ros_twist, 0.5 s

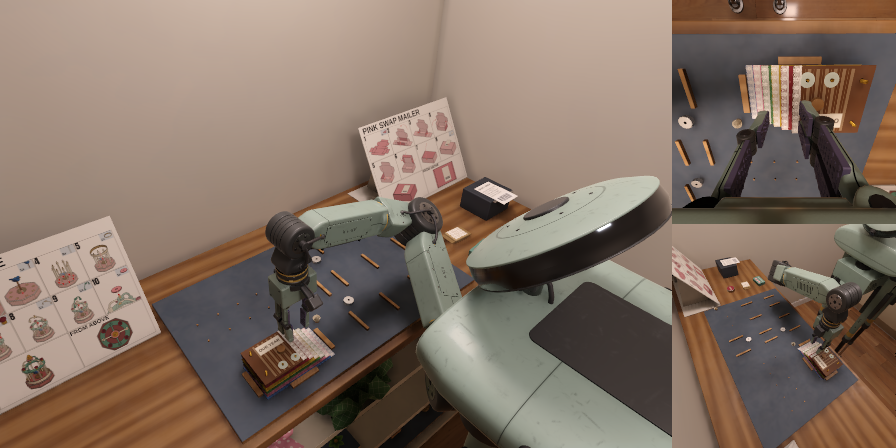R 533 168 929, 1 0 -100, 2 100 0, 36. Base. Camera -26 522 1685, 62 -51 -60, -64 -77 1

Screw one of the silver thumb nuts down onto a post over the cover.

twist: {linear: {x: 0.050, y: -0.228, z: -0.053}, angular: {x: -0.01, y: 0.01, z: -0.04}}
gripper: {position: 0.036}
cmd_vel: {linear: {x: 0.000, y: 0.000}, angular: {z: 0.000}}
